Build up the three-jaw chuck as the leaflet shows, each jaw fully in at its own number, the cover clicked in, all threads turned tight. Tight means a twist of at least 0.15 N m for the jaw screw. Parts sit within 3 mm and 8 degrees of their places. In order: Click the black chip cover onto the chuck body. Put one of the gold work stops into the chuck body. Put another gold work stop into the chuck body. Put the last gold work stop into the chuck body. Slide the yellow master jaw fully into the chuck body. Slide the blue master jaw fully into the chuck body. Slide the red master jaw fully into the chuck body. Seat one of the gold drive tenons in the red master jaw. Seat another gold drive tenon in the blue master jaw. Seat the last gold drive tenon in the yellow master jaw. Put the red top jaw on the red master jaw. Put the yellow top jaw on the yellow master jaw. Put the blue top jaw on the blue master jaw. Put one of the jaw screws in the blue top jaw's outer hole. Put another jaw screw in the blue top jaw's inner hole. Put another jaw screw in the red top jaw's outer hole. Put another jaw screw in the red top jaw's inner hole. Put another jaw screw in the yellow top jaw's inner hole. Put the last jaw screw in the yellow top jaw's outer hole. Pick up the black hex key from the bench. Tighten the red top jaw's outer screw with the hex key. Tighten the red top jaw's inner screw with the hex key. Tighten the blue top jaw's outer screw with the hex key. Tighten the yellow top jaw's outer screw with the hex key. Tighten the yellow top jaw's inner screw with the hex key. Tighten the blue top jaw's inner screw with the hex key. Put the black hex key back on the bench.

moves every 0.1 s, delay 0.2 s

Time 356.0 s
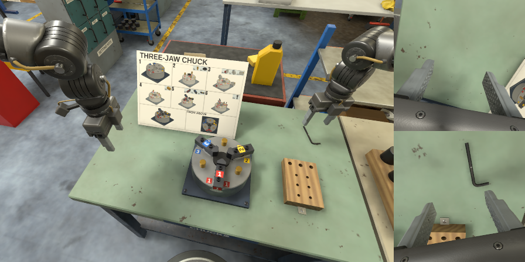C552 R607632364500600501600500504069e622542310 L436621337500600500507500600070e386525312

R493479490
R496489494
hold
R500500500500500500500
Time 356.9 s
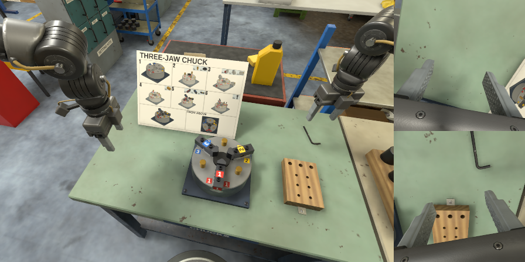C552 R603621359500600500600500503069e626534305 L436621337500600500507500600070e386525312

hold
hold
hold
hold
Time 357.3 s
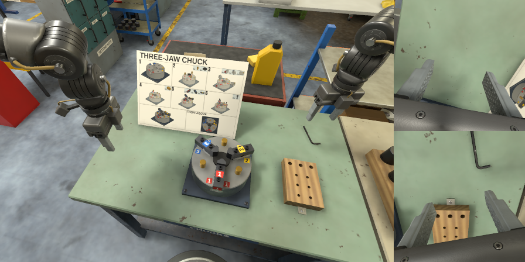C552 R603621359500600500600500503069e626534305 L436621337500600500507500600070e386525312

hold
hold
hold
hold
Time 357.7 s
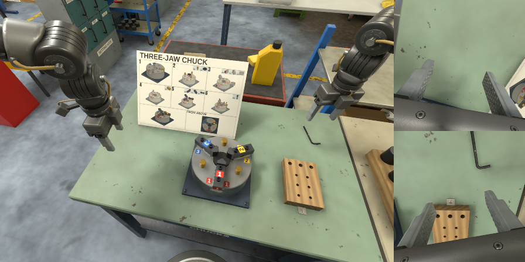C552 R603621359500600500600500503069e626534305 L436621337500600500507500600070e386525312

done
